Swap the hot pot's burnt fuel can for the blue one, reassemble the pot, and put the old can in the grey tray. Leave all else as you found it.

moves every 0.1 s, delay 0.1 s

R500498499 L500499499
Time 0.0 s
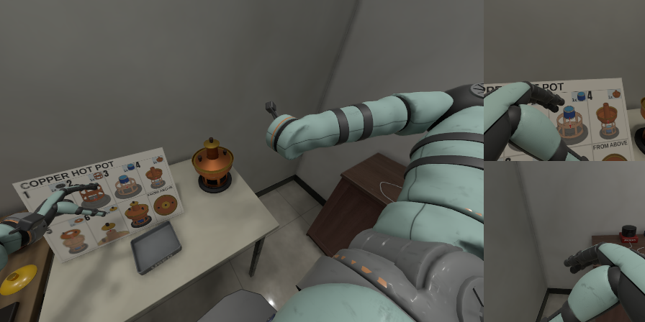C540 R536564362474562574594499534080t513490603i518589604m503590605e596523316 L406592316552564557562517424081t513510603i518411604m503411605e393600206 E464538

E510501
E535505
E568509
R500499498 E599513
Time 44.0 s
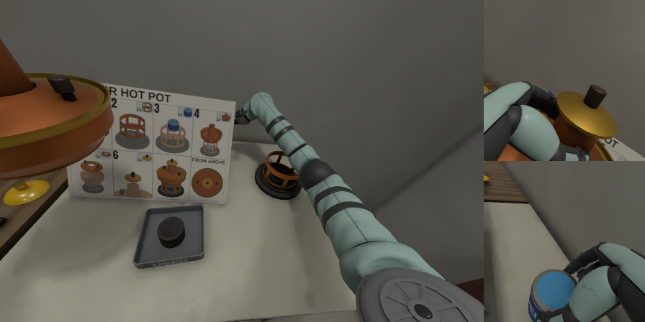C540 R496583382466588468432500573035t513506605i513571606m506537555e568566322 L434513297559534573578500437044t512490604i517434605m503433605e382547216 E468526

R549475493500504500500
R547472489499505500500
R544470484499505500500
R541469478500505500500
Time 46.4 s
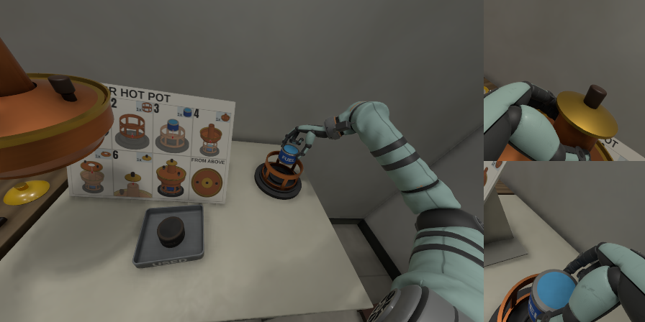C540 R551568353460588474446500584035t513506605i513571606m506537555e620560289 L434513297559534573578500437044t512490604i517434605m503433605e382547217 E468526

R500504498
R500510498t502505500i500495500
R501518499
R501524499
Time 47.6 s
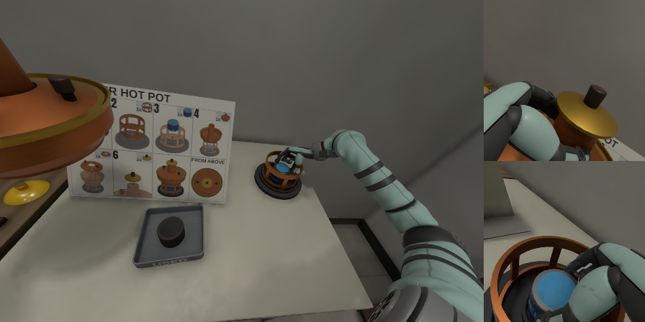C540 R551589353460588474446500584035t513506605i513571606m506537555e619574285 L434513297559534573578500437044t512490604i517434605m503433605e382547217 E468526

R500501499
hold
hold
Rt500504500i500496500
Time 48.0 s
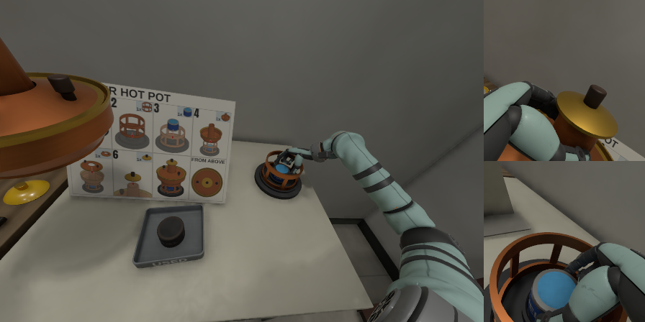C540 R551589353460588474446500584035t513506605i513571606m506537555e619574285 L434512297559534573578500437044t512490604i517434605m503433605e382547217 E468526

Rt500501500i500499500
Rt500499500i500501500
Rt500499500i500501500
Rt500498500i500502500
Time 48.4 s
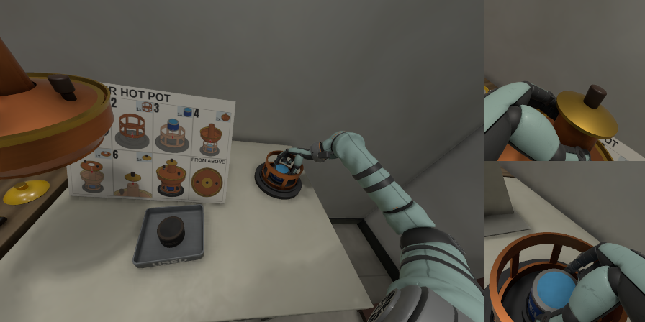C540 R551590353460588474446500584037t513505605i513572606m506537555e619574285 L434512297559534573578500437044t512490604i517434605m503433605e382547217 E468526

R500497498t500497500i500503500
R500492498t500494500i500506500m500500501
R500486498t500496500i500506500m500499504
R500478499t500497500m500500505
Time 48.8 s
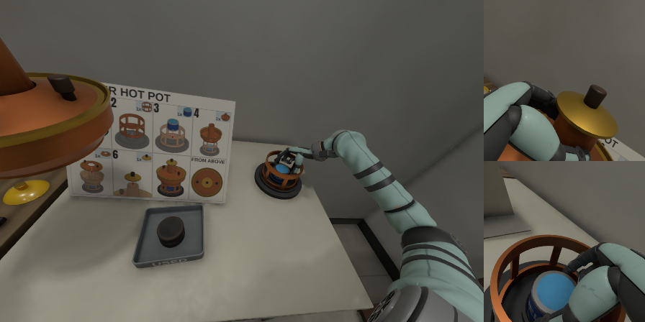C540 R551587353460588474446500584045t513500605i513578606m506537557e619572286 L434512297559534573578500437044t512490604i517434605m503433605e382547217 E468526

R500471499m500500505
R500466498
R500463498m500500502
R500465498
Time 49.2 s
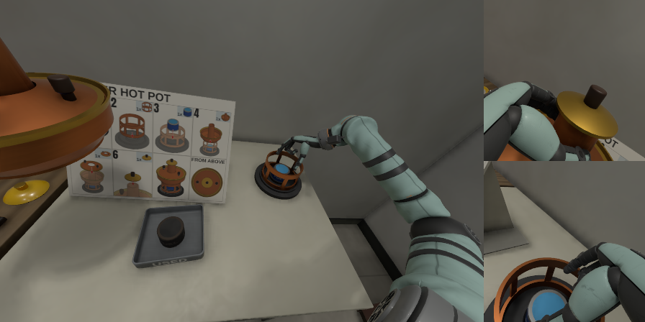C540 R551573353460588474446500584047t513499605i513579606m506537561e620563288 L434512297559534573578500437044t512490604i517434605m503433605e382547217 E468526

R500471498
R500478498
R500484498
R500491498
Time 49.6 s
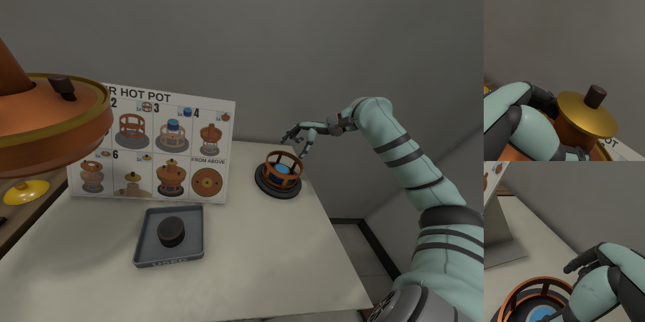C540 R551564353460588474446500584047t513499605i513579606m506537562e620557290 L434512297559534573578500437044t512490604i517434605m503433605e382547217 E468526

hold
hold
B500500499
B499499492
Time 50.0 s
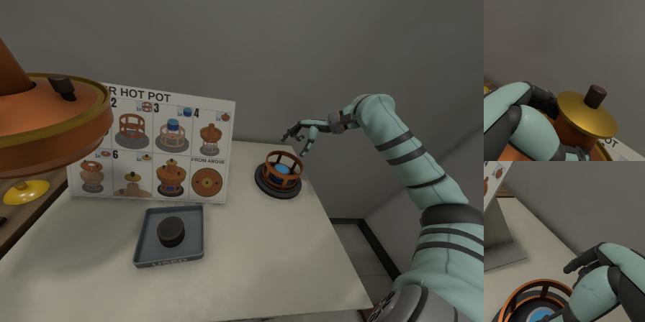C540 R551563353460588474446500584047t513499605i513579606m506537562e620556290 L434512297559534573578500437044t512490604i517434605m503433605e382547217 E468526

B498498478
B497497462
B496495449
B495494440
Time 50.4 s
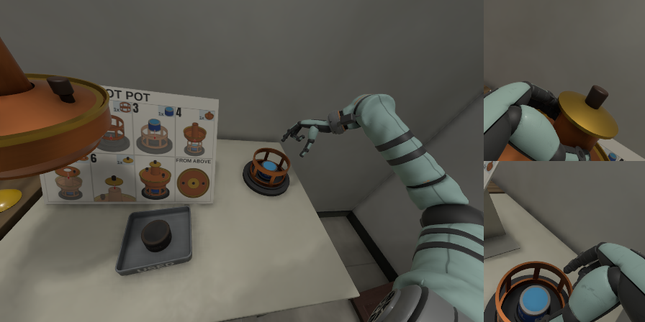C540 R551563353461588474446500584047t513499605i513579606m506537562e620556290 L434512297559534573578500437044t512490604i517434605m503433605e383547217 E468526

B494494434
B494494431
B495494433
B495494439
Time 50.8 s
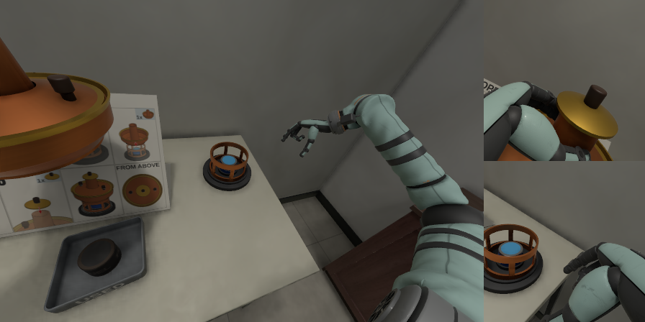C540 R551563353460588474446500584047t513499605i513579606m506537562e620557290 L434512297559534573578500437044t512490604i517434605m503433605e382547217 E468526

B495495449
B497496462
B498498477
hold
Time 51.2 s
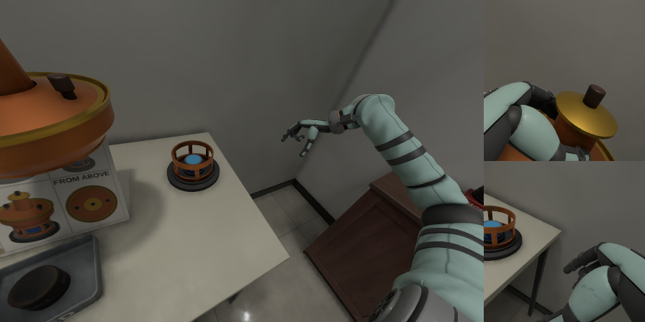C540 R551564353460588474446500584047t513499605i513579606m506537562e619556290 L434512297559534573578500437044t512490604i517434605m503433605e381547216 E468526

hold
hold
hold
hold
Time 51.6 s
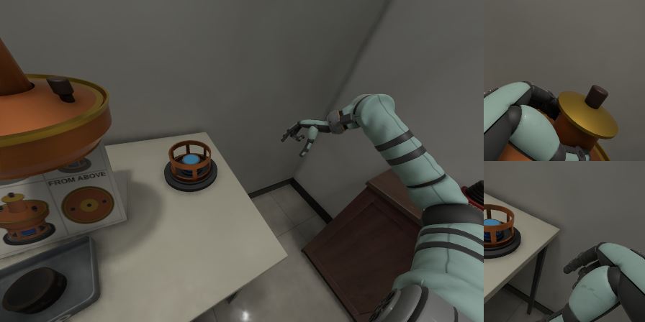C540 R551563353460588474446500584047t513499605i513579606m506537562e620556290 L434512297559534573578500437044t512490604i517434605m503433605e382547217 E468526

hold
hold
hold
L502497498
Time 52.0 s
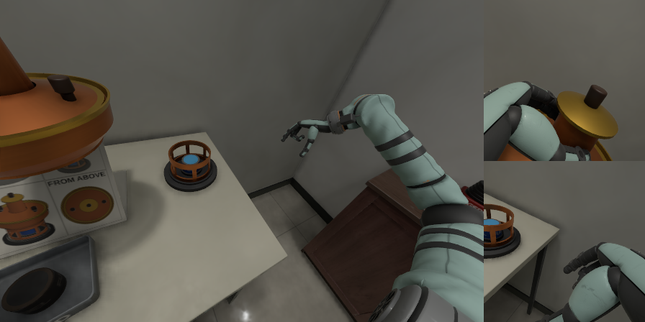C540 R551563353460588474446500584047t513499605i513579606m506537562e620557290 L434512297559534573578500437044t512490604i517434605m503433605e382547217 E468526

L507497498
L514496499
L520496500
L528496503
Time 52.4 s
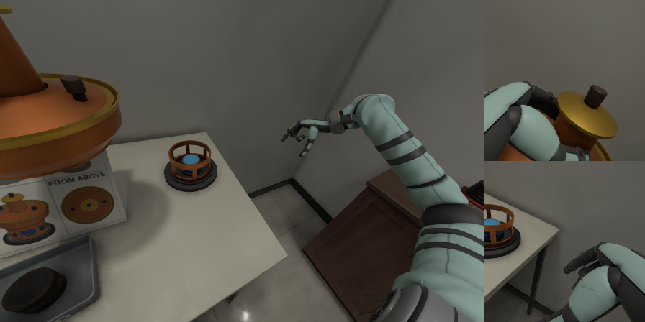C540 R551563353460588474446500584047t513499605i513579606m506537562e620556290 L440512298559534574578500438044t512490604i517434605m503433605e383544220 E468526

L534497506
L538499510
L539501514i501522495m500513496e523492536
L538504519e526498537
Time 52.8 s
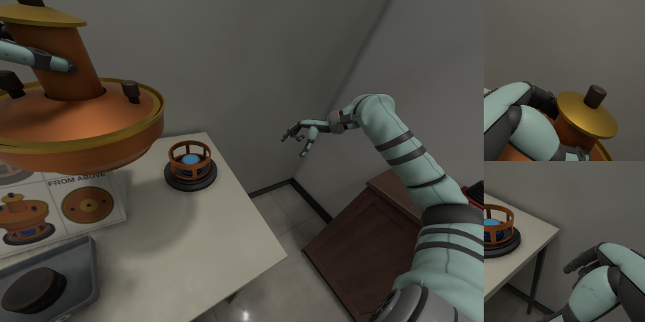C540 R551563353460588474446500584047t513499605i513579606m506537562e620556290 L456513303559534574578500438044t512490604i517434605m503433605e391538234 E468526

L536507522500500500500e528505536
L532510525e529511533
L527514528e527514527
L522517531e527524525
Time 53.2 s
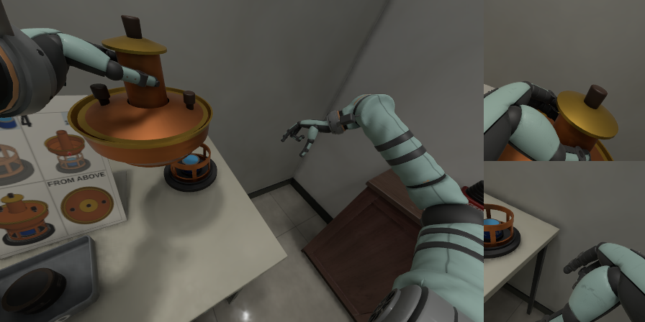C540 R551564353460588474446500584047t513499605i513579606m506537562e619556290 L470518315558534574578500438044t512490604i519434606m502433605e403541248 E468526

L517520532501499499500e531538524
L510523533e532548520
L505525533e531549513
L499527532500500500500e523540505
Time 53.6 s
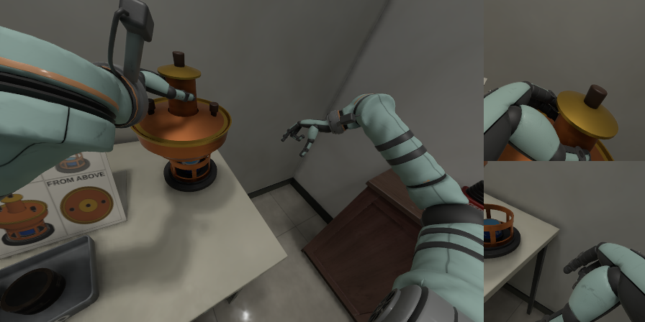C540 R551563352460588474446500584047t513499605i513579606m506537562e620556289 L476529330558534574579500438044t512490604i519434606m502433605e417558256 E468526

L495527530e510524499
L491526526e501514497
L489524523e499510496
L489519518e499507497
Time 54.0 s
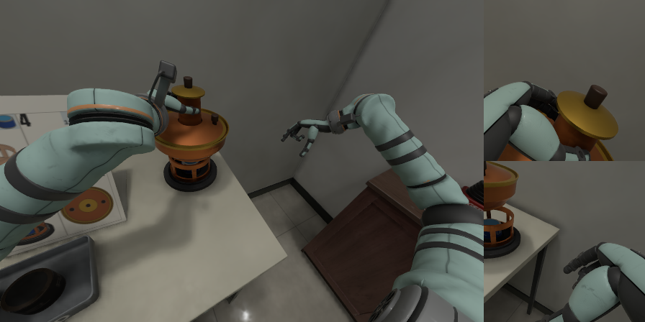C540 R551563353460588474446500584047t513499605i513579606m506537562e619556290 L474541343558534574579500438044t512490604i519434606m502433605e419566256 E468526

L490513512t506465490e498505498
L492508507e499504499
L495503503e500501499
L498500500
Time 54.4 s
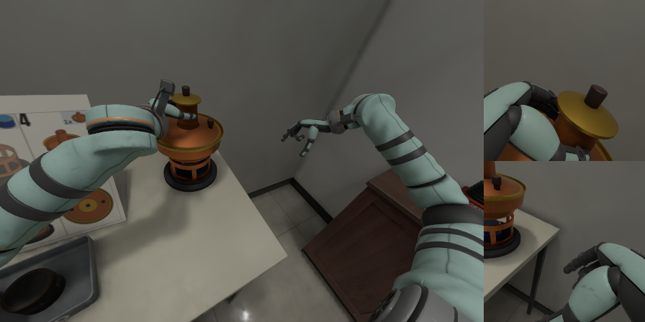C540 R551563353460588474446500584047t513499605i513579606m506537562e620556289 L471547348558534574579500438044t513490604i519434606m502433605e419568255 E468526

L499498498500499500500
L499497498
hold
hold
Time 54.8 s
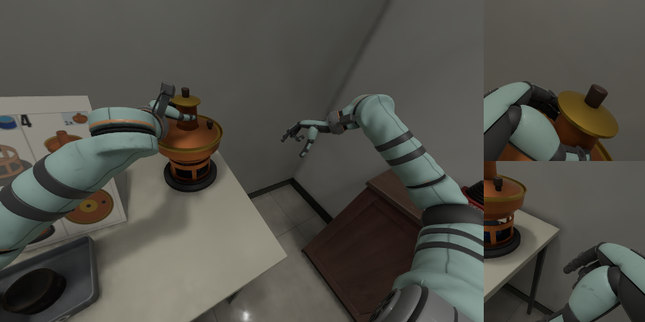C540 R551564353460588474446500584047t513499605i513579606m506537562e619556290 L471547348557534574579500439044t513490604i519434606m502433605e419568255 E468526

hold
L499496497
L498496496
hold
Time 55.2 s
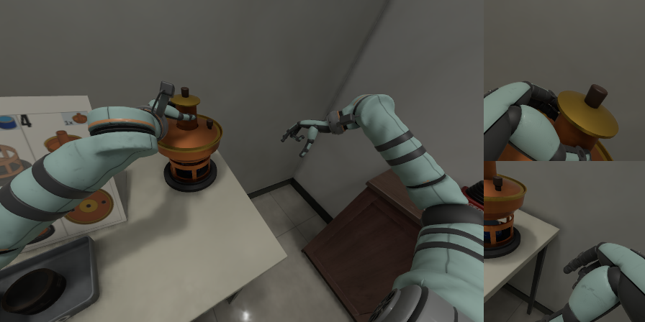C540 R551564353460588474446500584047t513499605i513579606m506537562e619556290 L471547348557534574579500439044t513490604i519434606m502433605e419568255 E468526

hold
hold
L500498499
L501499499
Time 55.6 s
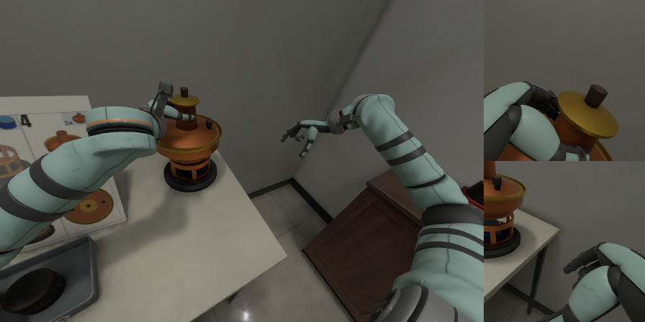C540 R551564353460588474446500584047t513499605i513579606m506537562e619556290 L471547348557534574579500439044t513490604i519434606m502433605e419568255 E468526

L501500499
L501500500
L502500500
L502501499
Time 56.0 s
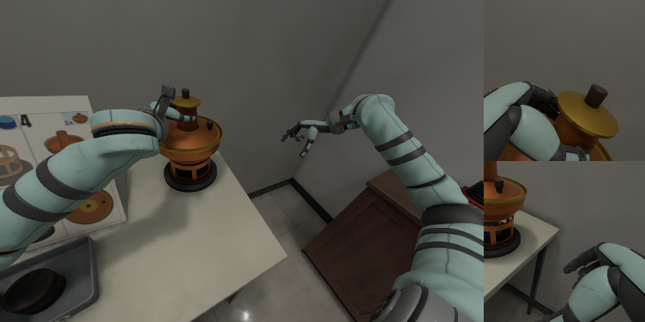C540 R551564353460588474446500584047t513499605i513579606m506537562e619556290 L471548349557534574579500439044t513490604i519434606m502433605e420569255 E468526

L501503498
L500504498
L499504498
L499503498
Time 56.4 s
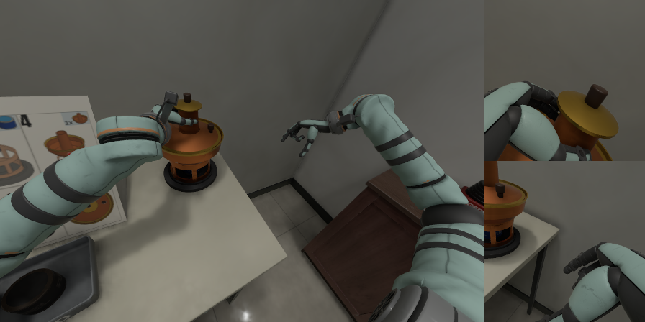C540 R551564353460588474446500584047t513499605i513579606m506537562e619556290 L472551349557534574579500439044t513490604i519434606m502433605e420571254 E468526

L500501497
L500498497
hold
hold
L500498499t503473494i498517496m501510498
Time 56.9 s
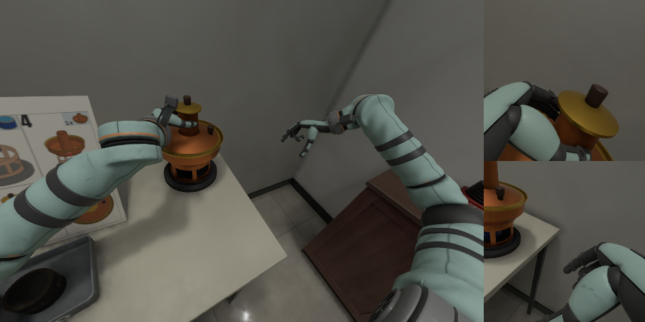C540 R551564353460588474446500584047t513499605i513579606m506537562e619557290 L472552349557534574579500439044t513490605i518434605m503433605e420572254 E468526

Lt501490499i499506499m500503499
Lt500501500i500499500m500499500
Lt500501500i501499500
Lt500501500i501498500m500498500
L499497497t501501500i501498500m500498500
L495495492t501505499i500495500m500494500
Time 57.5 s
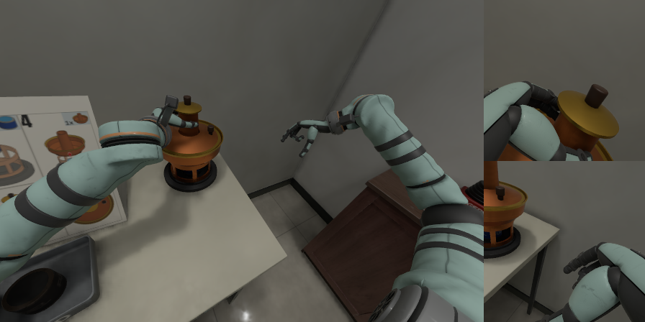C540 R551564353460588474446500584047t513499605i513579606m506537562e619557290 L472552349557534574579500439049t513493605i519431605m503431605e420571254 E468526

L491493487t500509499i500490500m500490500e488499495
L486490480t499512500i499486500m500485500e484499492
L482486475i499491499m500490500e482500489
L480480470t500504500i499496499m501496500e480497487
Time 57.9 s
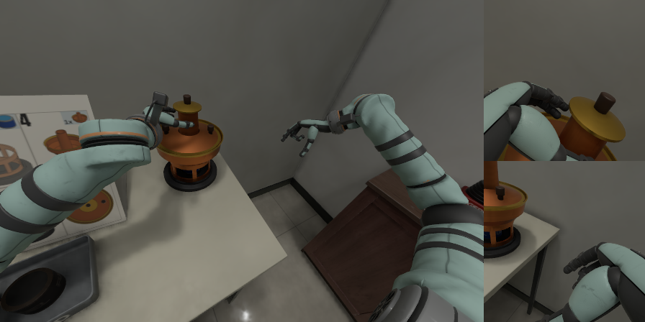C540 R551563353460588474446500584047t513499605i513579606m506537562e619556290 L467548343557534574579500439073t513503604i518418606m503418605e413571250 E468526

L479476467e479494487
L479476469t500499500e479493487
L480479474e482493487
L483484481e486494490
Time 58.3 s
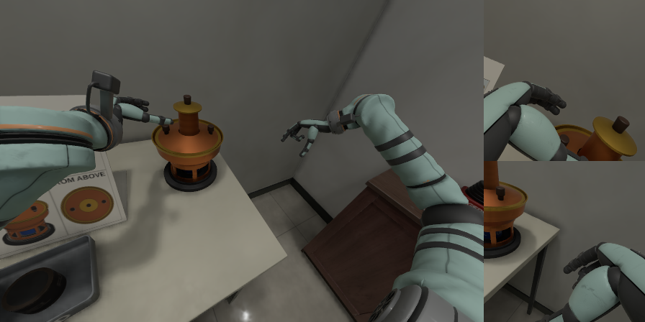C540 R551563353460588474446500584047t513499605i513579606m506537562e619556290 L458539330557534574579500439076t513505604i518417605m504416605e404568245 E468526

L488489488
L494494494
L498497497
hold
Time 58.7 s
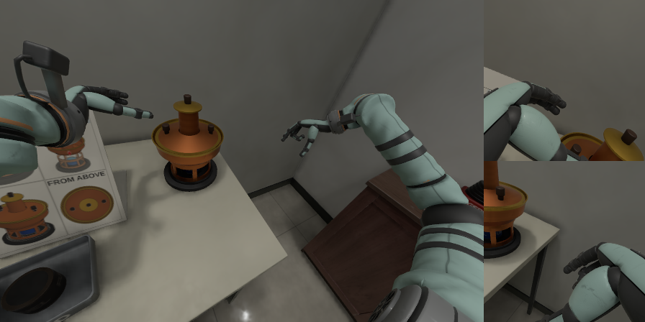C540 R551563353460588474446500584047t513499605i513579606m506537562e620556290 L454536326557534574579500439075t513504604i518417605m504416605e402567243 E468526

hold
hold
hold
hold
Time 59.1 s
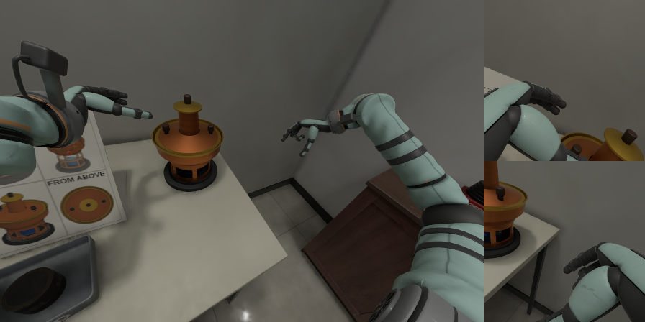C540 R551563353460588474446500584047t513499605i513579606m506537562e620556290 L454536326557534574579500439075t513504604i518417605m504416605e402567243 E468526

L500499499
hold
hold
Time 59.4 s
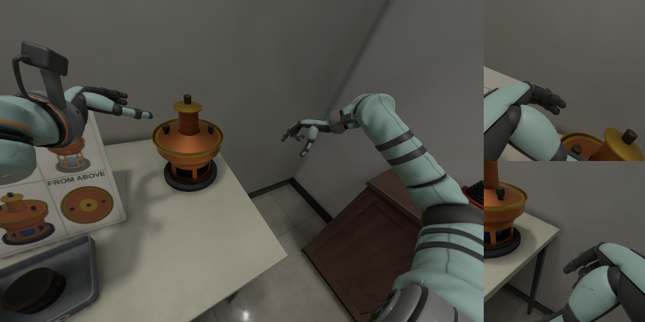C540 R551563353460588474446500584047t513499605i513579606m506537562e620556290 L454536326557534574579500439075t513504604i518417605m504416605e402567243 E468526

hold
hold
hold
hold
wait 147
done
